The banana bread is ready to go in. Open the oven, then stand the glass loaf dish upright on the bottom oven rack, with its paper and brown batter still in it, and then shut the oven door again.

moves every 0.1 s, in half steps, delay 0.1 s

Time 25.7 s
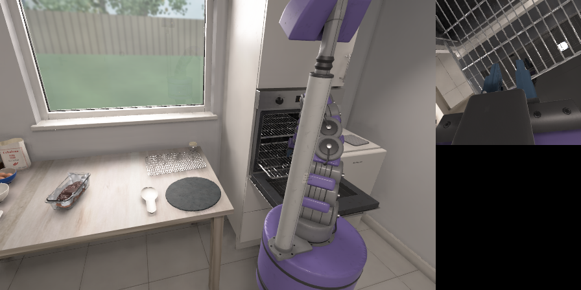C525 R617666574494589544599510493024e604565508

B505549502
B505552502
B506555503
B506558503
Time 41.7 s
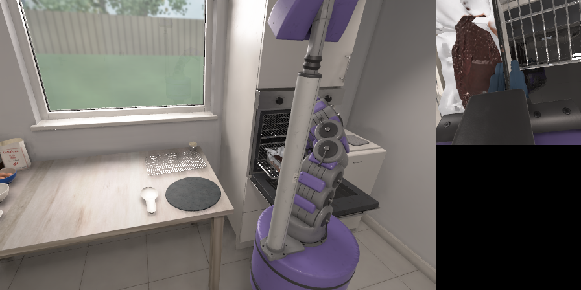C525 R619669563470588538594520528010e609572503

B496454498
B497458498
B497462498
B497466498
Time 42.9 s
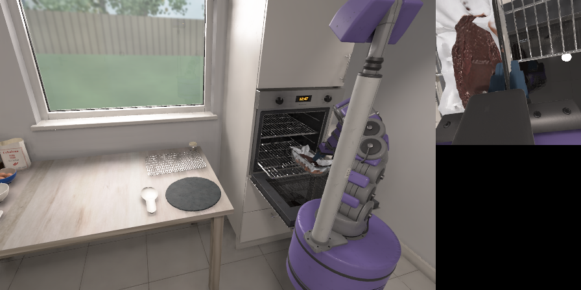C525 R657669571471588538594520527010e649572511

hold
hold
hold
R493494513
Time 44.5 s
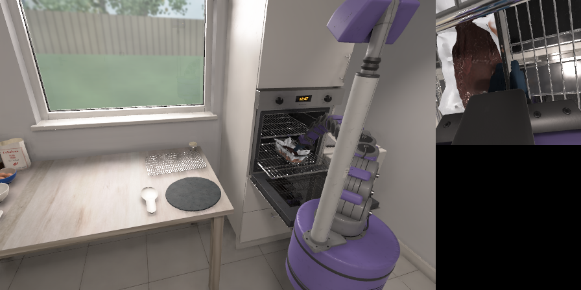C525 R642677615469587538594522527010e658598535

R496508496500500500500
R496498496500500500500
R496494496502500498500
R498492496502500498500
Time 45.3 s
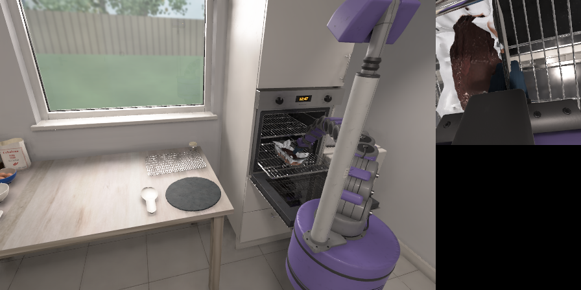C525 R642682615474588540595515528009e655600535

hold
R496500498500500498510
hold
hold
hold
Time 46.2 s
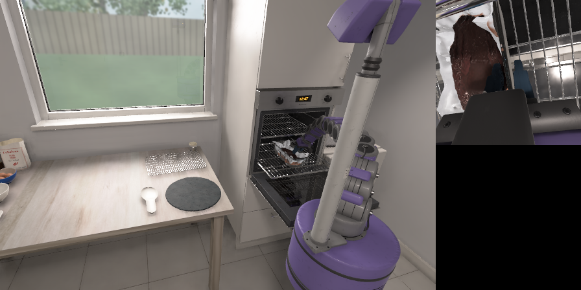C525 R642680615476588540595513528019e654598535

R509426489500500498481
R514432473498500500500
R520446453496498504500
R530464430496494506500
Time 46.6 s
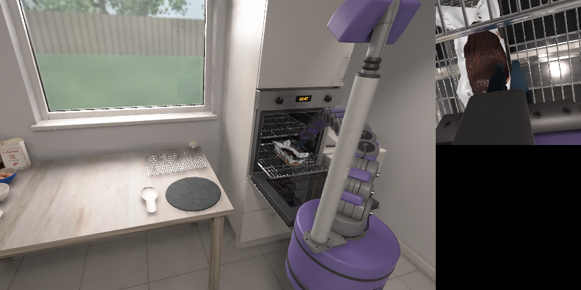C525 R644666612478589541595512527008e653586532

R536486409496492506500
R538494401496492506500
R539496397494492505500
R539498397492492505500
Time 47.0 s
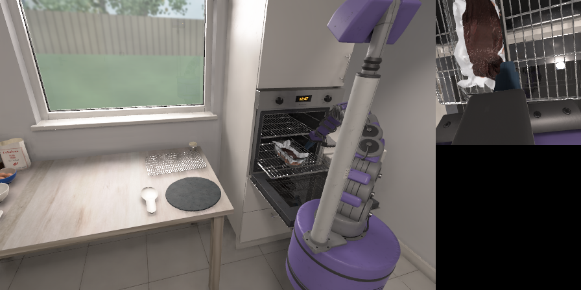C525 R653662592471588538593517532000e657572519

R538500399492492505500
R538520403491492507500
R537538413494492505500
R527566440494494505500
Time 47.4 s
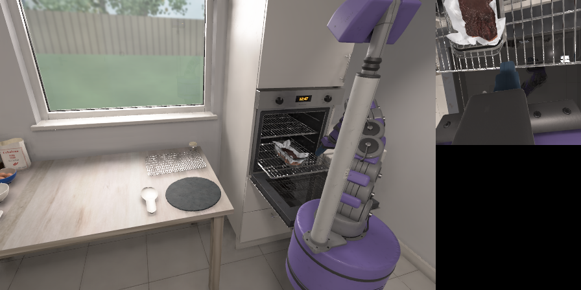C525 R661664573466588533591522535000e663568513

R513588469494494503500
R505602486496496502500
R500600496498498502500
R497584510500498502500
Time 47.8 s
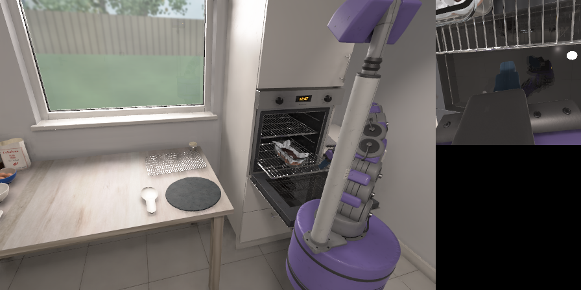C525 R665682565461588529589527538000e672580514

R494564520500498500500e507572519
R492532527
R488508529
R487496537
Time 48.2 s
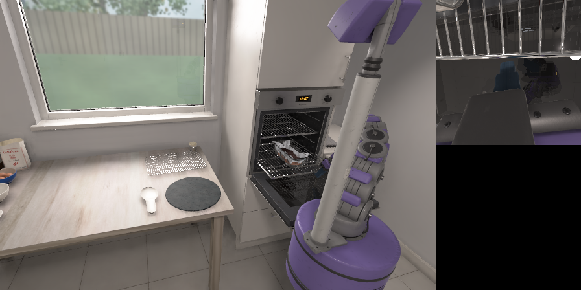C525 R664697570460588527588528539000e675594519

R487496541
R484496551506500500500
R478498566512500503500
R475498580516500505500
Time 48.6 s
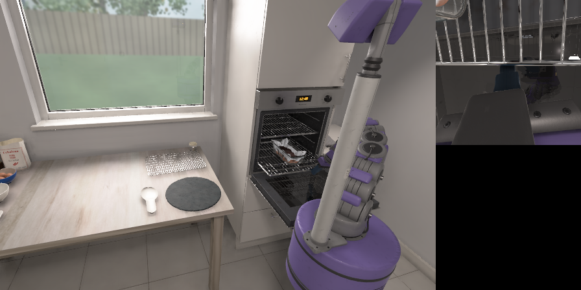C525 R661697580460587528588527540000e674598523

R473498590520500506500
R472498592522500506500
R470496592524500506500
R472496592524500506500
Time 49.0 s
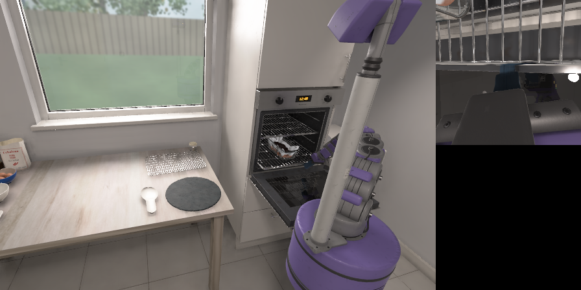C525 R656698599456581538586526544000e674609529

R473496590522500506500
R476496578520500506500
R479496562516500505500
R484496543510502503500
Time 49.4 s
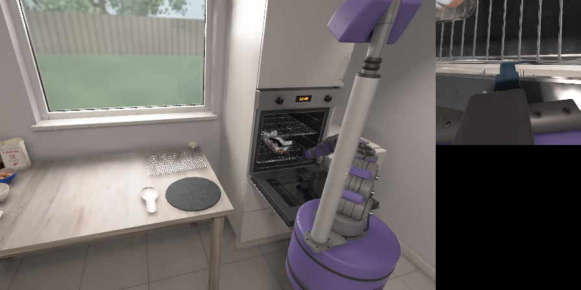C525 R650698619453573549585522548000e672625534

R490496527
R497496510
hold
R498494496e498498504
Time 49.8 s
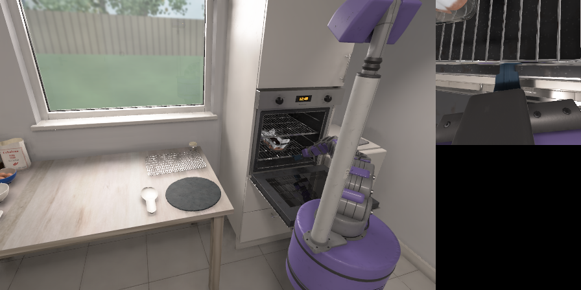C525 R648699626453571552585522548000e669634537

R499494492e498486504
hold
hold
hold
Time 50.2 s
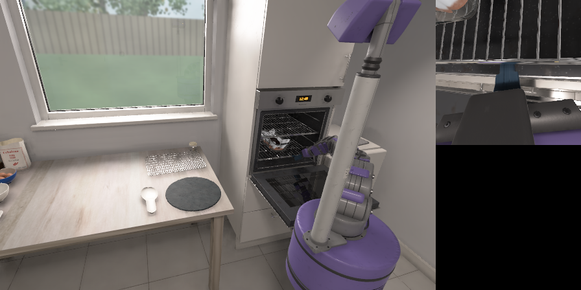C525 R648698625452570553585521548000e669631537

hold
R501494488
R504492476
R509482459
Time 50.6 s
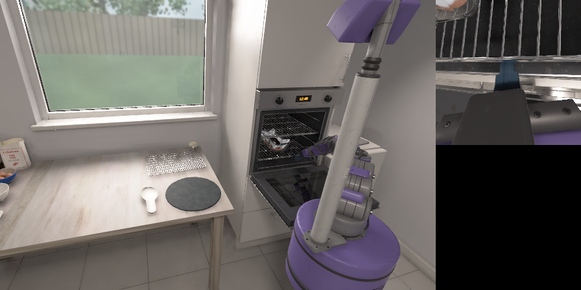C525 R649698624453570553585521548000e669630537

R515472441500500502500
R523468418500502506500
R532468406497506510540
R539478397495512516540
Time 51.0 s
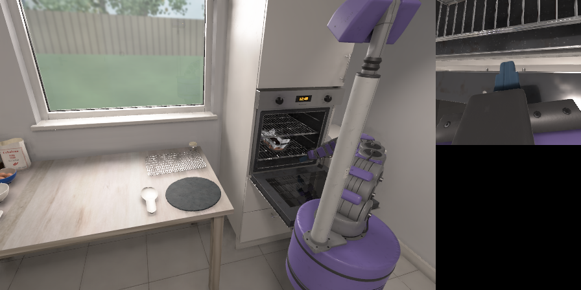C525 R653694609452569554586524546000e676617528

R543488397494518522540e536468433
R544490399494520524536
R542492401494520526500
R542492401494520528500
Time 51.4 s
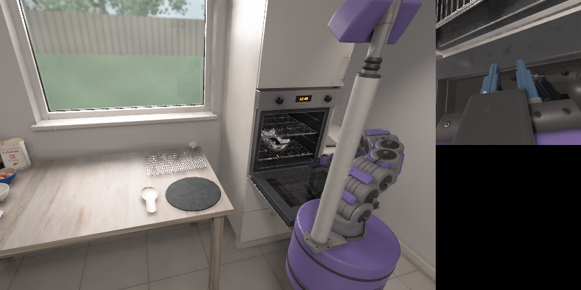C525 R663692587451563560587538531031e682609512

R542494401494522528500
R544492403496522528500
R544494403494522528500e537490463
R544492405494522528500e549490464
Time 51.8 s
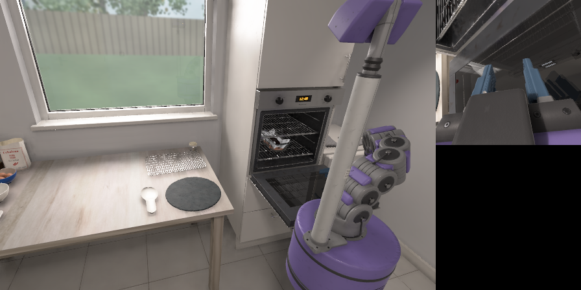C525 R675691565451555567582556514044e686606499

R540494407494522530500
R540494409496522530500
R539496413496524530500
R537496417496524530500
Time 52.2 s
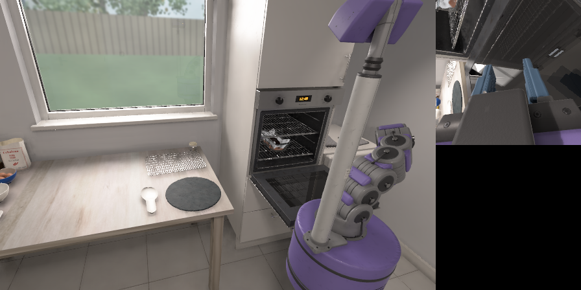C525 R685690542454547576567574495044e699604485

R539494419496524530500
R539494419496524530500e552512424
R539494419496524530500e547516422
R539494419496524530500
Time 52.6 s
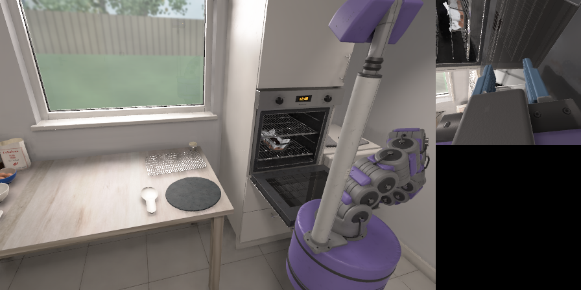C525 R693690527459541582550585482044e708606473

R541496419496524528500
R541498419496524528500
R541506421496524528500
R536530427500522526500
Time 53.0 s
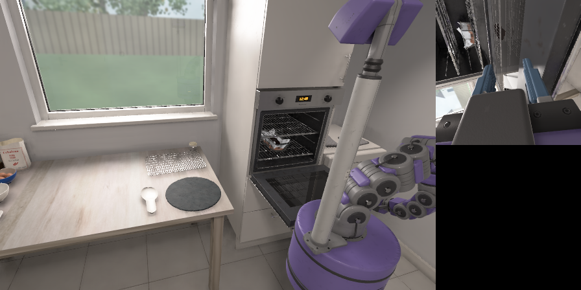C525 R702690509467536587526593472044e717608454

R529556438504518524500
R519574461509512517500
R509580485511506507500
R500582498514502505500
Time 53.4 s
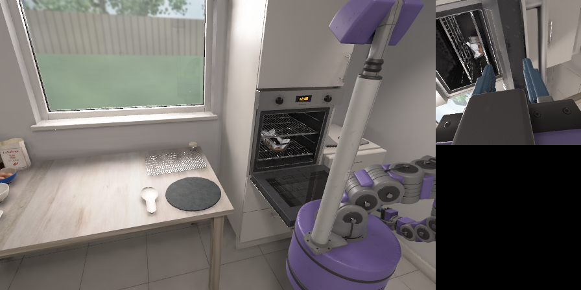C525 R708704498472526592508596475044e726626432

R498584506514502503500
R492580521510502501500e504612496
R481564555504502500500
R471548584502500500500
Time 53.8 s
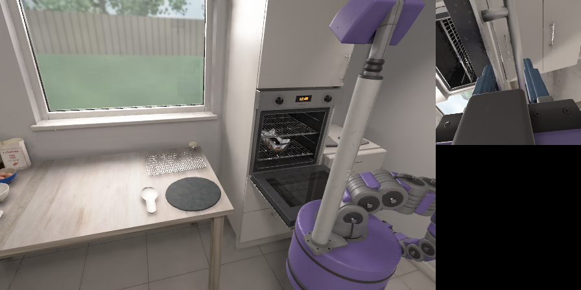C525 R708721501472516595504599484044e728652424

R471524584
R476510572
R483504559
R488502543
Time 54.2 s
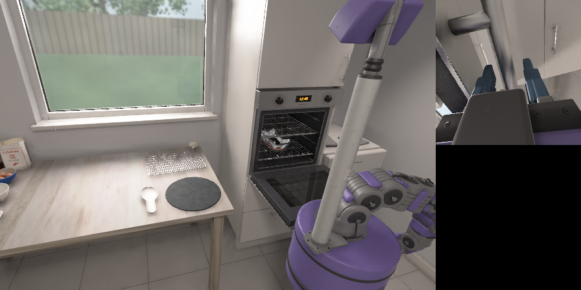C525 R702728519471516595504599485044e724662442

R492498521
hold
hold
R500498500500500500460
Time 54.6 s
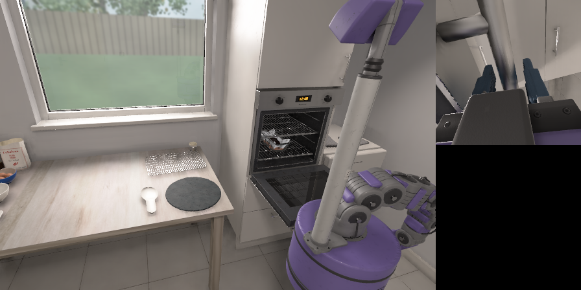C525 R701728522472516595504599485044e723662445

R500498500500500500460
R498498500500500500460
R498496500500500500465
hold
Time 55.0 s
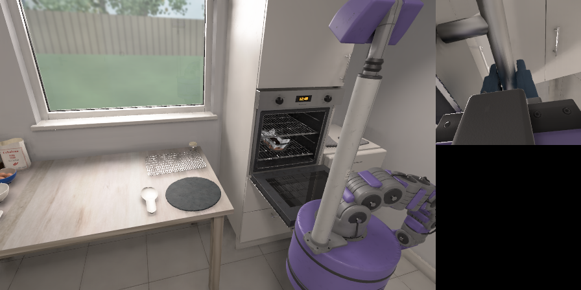C525 R701728522472516595504599485026e723662445

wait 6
R500496502
hold
hold
R500488502498500498500
R500478500494500498500
R500460500490498497500
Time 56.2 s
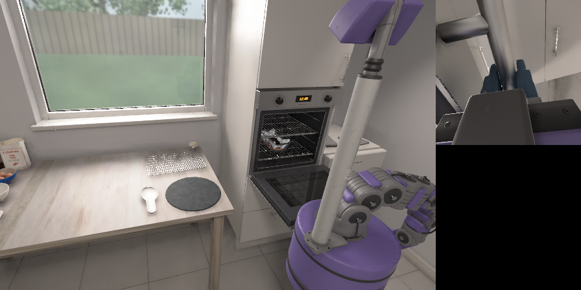C525 R701727522472518594505598483026e724659446

R498446500486496495500
R496430502482492495500
R496418504480492496500
R495412508480492496500e479370555
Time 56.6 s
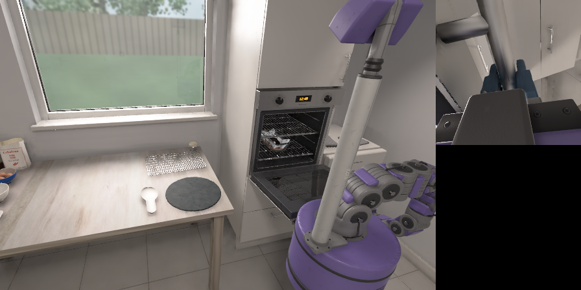C525 R701716522472530591508596472026e724643451

R493412511480490496500
R493404515478490496500
R490404521478492496500
R490412527482492497500
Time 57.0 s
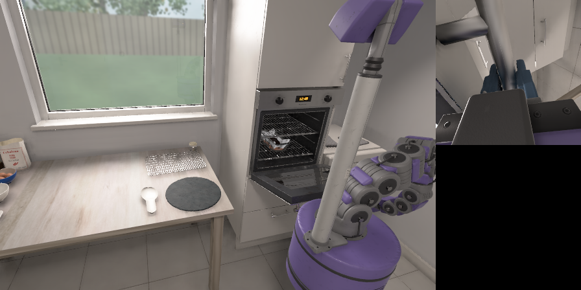C525 R700698523469546583512589456026e715614464

R487414531482492497500
R487414535482494497500
R485414539482494497500
R484414545482492497500
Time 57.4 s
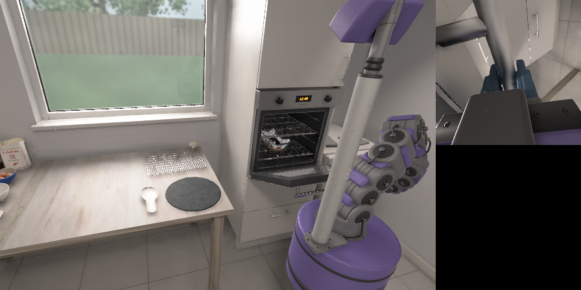C525 R699680527467560573516579441025e703589475

R482414551484492499500
R479416556486492499500
R479416562488492499500
R476418568488494501500
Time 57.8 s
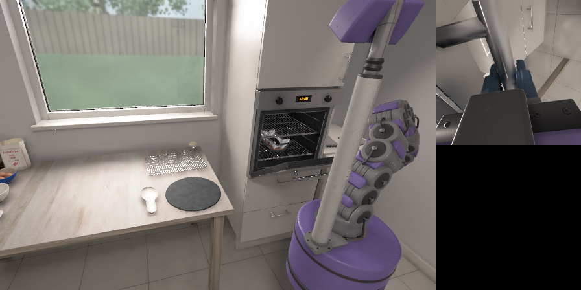C525 R696661536465572560520568429025e685568485

R476422574486494499500
R473426580488498497500
R475432584491502493500
R473434590493504489500
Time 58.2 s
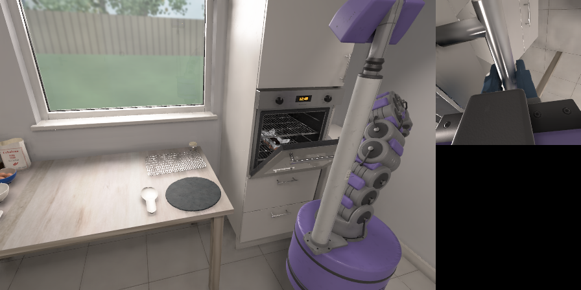C525 R692646547467580551522559422025e677560489

R472438596495504488500
R472444598499504490500
R471448604505506492500
R469454608509506493500e486506525
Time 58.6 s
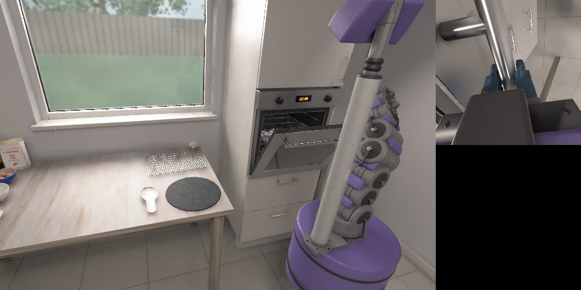C525 R687630566478585547523552418024e667553496

R469460608509504493500e494514524
R469470606507506493500e505522533
R469476608509506493500e511528537
R469482606509506493500e510532545
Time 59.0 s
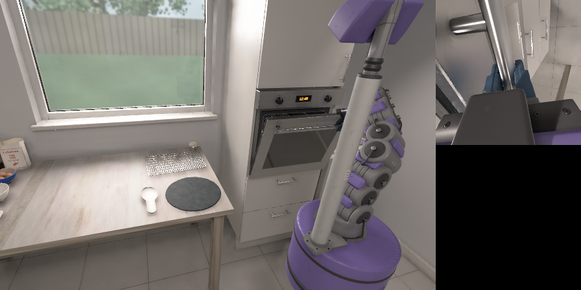C525 R682619587486584552525554419022e668556502

R471488604507508493500e506536555
R474494594508506495500e501536556
R477500582510508495500e490536549
R485506563506508495500
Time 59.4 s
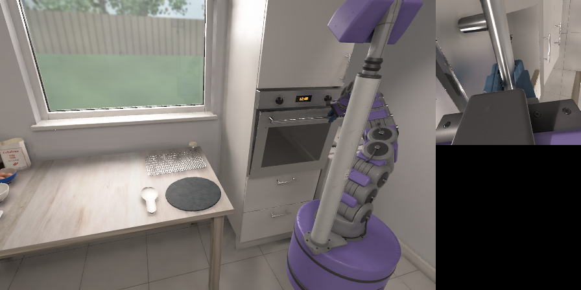C525 R677614603491584554524554420021e670560511

R490510543504506494500
R496514524
hold
hold
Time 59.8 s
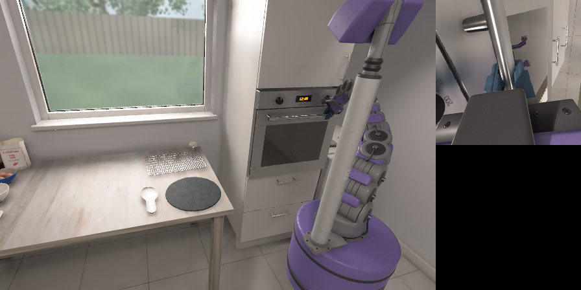C525 R676613609493583555524555420021e669565518

R501516510502504498516
hold
hold
hold
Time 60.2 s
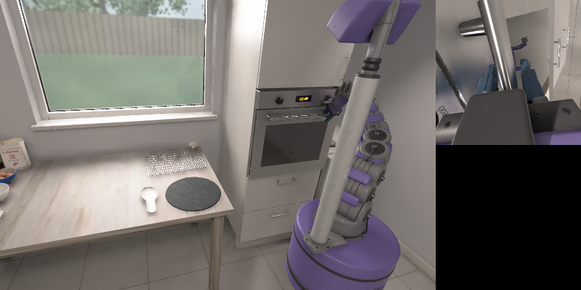C525 R676616612494583555523555420037e668566518

R499492492
R497482486
R500466474500500500540
R506450456500500500540
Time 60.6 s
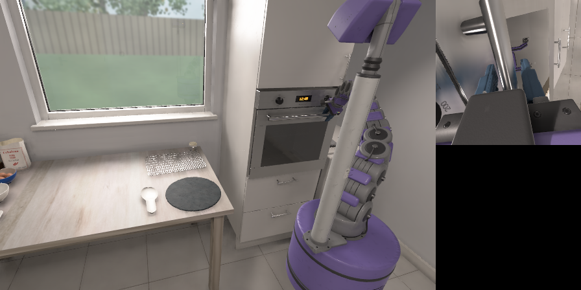C525 R676614610495583556523555420037e667563517

R507444442500500500540
R508452430500498500540e484446445
R510466423500498500537
R517472421498500500500
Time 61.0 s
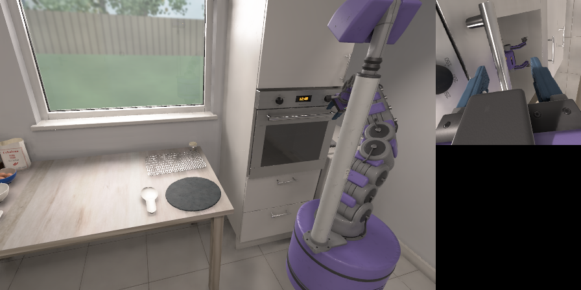C525 R679604597495582557523557421070e663551506

R512472423
R509476435
R506482450
R502492472
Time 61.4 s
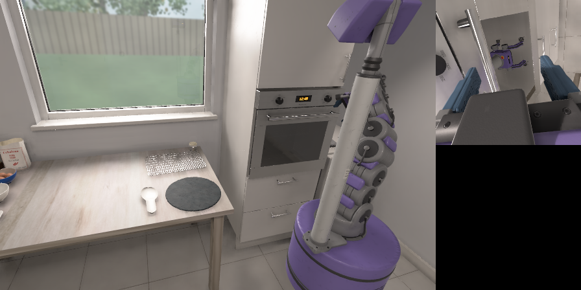C525 R682599582495582557523557421094e655540496

hold
R498498496
hold
hold
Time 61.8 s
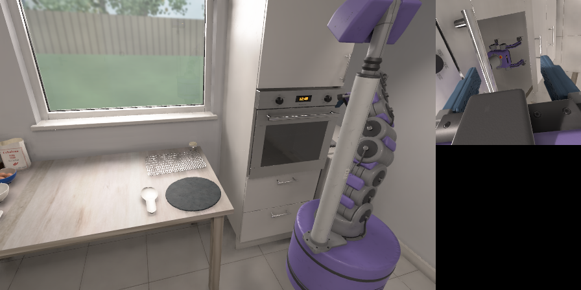C525 R682598580495583556523556420094e655538494

hold
hold
R496496496
hold
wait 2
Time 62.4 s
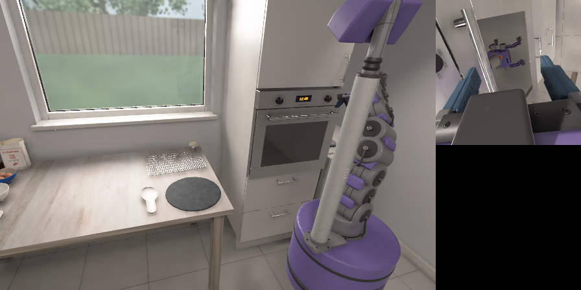C525 R682598580495583556523556420094e655538494

hold
hold
hold
hold
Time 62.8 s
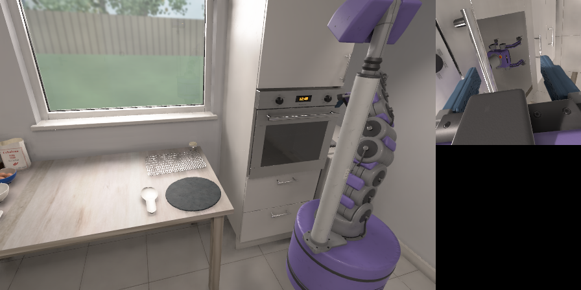C525 R682598580495583556523556420094e655538494

hold
hold
hold
hold
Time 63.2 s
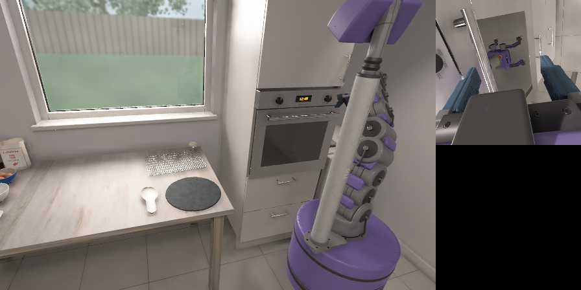C525 R682598580495583556523556420094e655538494

done
